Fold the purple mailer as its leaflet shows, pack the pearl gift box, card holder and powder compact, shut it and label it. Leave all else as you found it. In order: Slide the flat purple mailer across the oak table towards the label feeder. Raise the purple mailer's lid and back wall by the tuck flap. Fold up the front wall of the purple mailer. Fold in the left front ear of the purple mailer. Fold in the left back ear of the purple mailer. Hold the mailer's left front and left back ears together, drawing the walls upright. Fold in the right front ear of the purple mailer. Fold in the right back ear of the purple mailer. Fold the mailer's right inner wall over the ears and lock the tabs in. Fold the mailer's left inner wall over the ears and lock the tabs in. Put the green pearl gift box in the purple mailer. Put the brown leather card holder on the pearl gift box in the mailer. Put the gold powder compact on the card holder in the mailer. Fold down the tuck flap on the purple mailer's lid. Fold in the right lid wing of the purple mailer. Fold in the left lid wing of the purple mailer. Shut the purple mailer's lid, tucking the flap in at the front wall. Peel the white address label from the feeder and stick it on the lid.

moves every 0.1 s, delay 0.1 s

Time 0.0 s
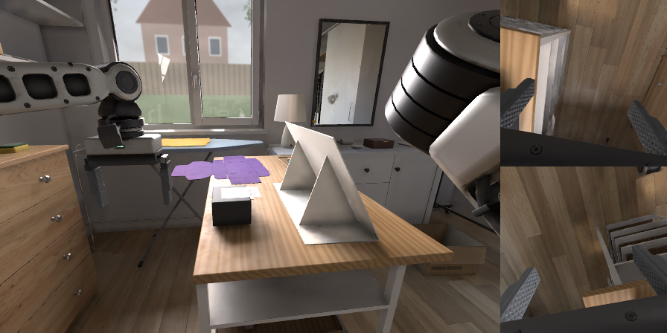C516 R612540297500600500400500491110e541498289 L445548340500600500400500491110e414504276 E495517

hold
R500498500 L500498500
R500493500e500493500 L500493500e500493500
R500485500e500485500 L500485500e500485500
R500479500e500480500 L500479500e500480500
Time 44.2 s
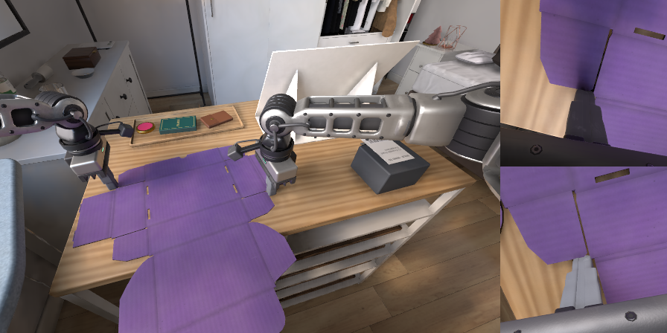C543 R516604329500600500466500594000e583537305 L415604336499600500534500406000e393522273 E492544

R524501479500507500500 L527500505500507499500
R525501479500507500500 L529500505500507499500
R524501480499508500500 L529501505500508500500
R522501481499507500500 L528500505500508500500
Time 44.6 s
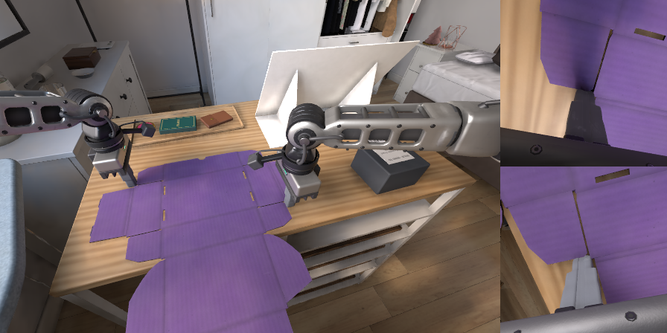C543 R527604320500600500477500597000e595537299 L427604338499600500523500403000e398523278 E492544

R520501482500506500500 L526500505500506499500
R517501485500506500500 L523500504500505499500
R514500487499505500500 L518500503500505500500
R511499491 L508499504
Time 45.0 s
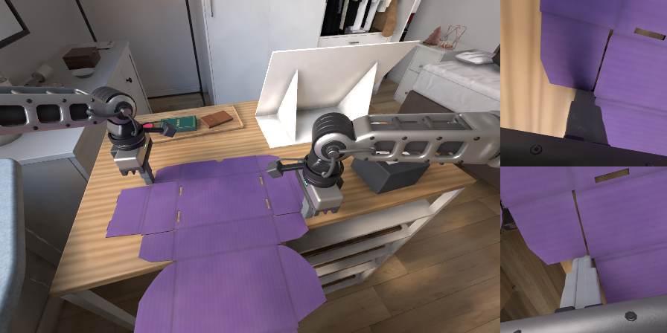C543 R534604313500600500486500599000e603537293 L437604340499600500514500401000e403523282 E492544

R507496494 L498495504
R505483496 L494483504e499490498
R504472498 L495472504500500499500e498484496
R503479499 L497479502
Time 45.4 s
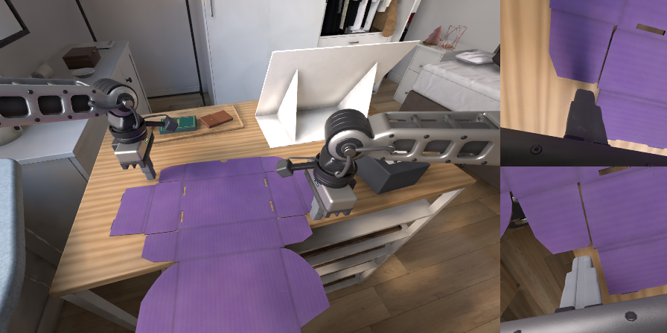C543 R537597311500600500486500599000e606534290 L436597342500600500514500401000e403519281 E492544

R501493499
L500500500
hold
R499500497500500502500 L501499500500500499540
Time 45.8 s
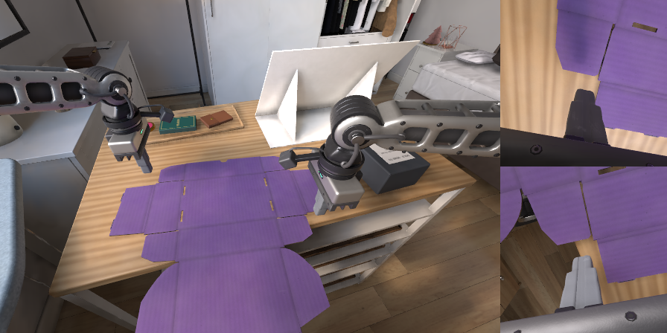C543 R537595311500600500486500599000e606533290 L436595342500600500514500401000e403518281 E492544

R496500483498500514500 L508499498502500491540
R493499468496500527500 L516499496503500482540
R492497460495500534500 L519498495504500479540
R492496458495500535500 L520497495504500478540
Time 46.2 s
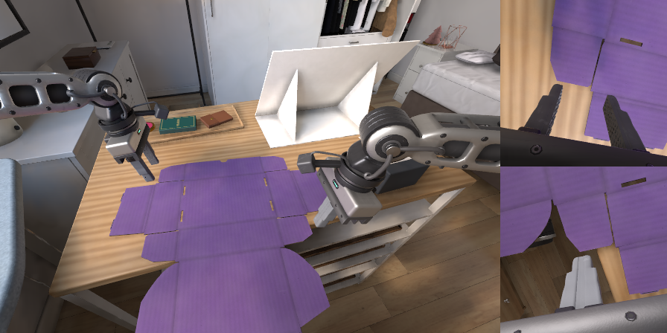C543 R535595302473596496486500599000e614535281 L440594341518598503514501401064e399520279 E492544

R492495459495500535500 L520497495504501478521
R493494460495500535500 L519496495504501478500
R494494463495500532500 L517496496503500479500
R495494467496500529500 L516496496503500481500
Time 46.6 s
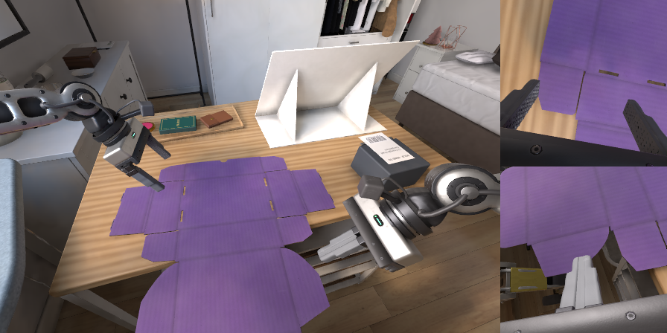C543 R532592284430570490486500599000e627533254 L449593339548587508513502401100e391527272 E492544

R496494468496500528500 L515496496503500482500
R498493469496500528500 L515496496503500483500
R498492469496500528500 L515496496503501482500
R497491466496500531500 L516495496503501480500
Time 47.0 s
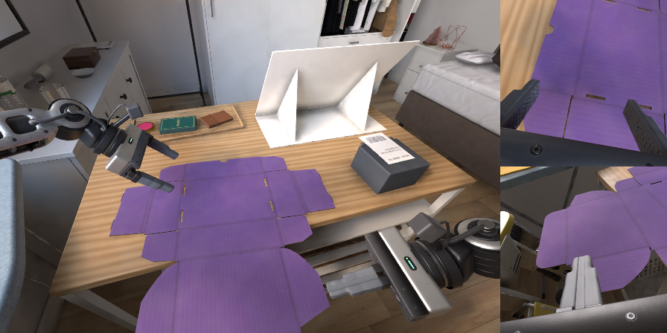C543 R530589268406530486486501599000e629529243 L456591337572568512514503401100e387537266 E492544

R498491466497500531500 L515495495503500480500
R500494479498500520500 L509496497502500488500
L503498499501500496500
R500499499500500501500
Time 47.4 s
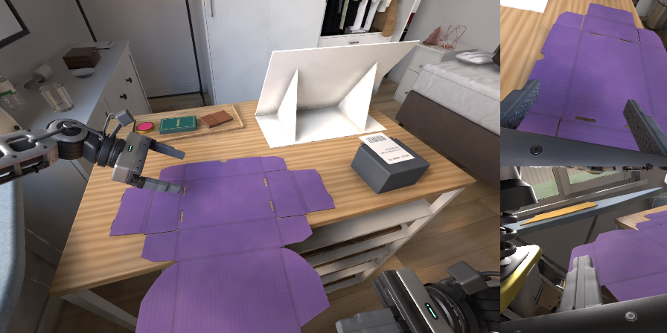C543 R530587259401500486486500599000e629533247 L460589336583553514514503401100e386543264 E492544

hold
hold
R491523499 L500519500
R484547499 L499536500e506516502
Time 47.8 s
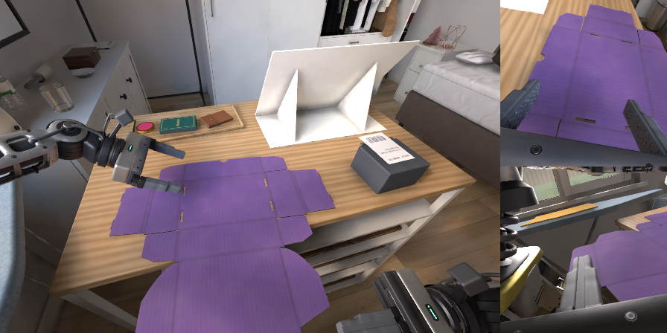C543 R529591259401500486486500599000e628536251 L460592336584553514514504401100e386545264 E492544

R486557499e482547535 L500537500e507516504
R489553498e483545518 L500524500e505510503
R479531496e486536506 L500512499e503505501
R468506496e491524499 L498512499e501503500
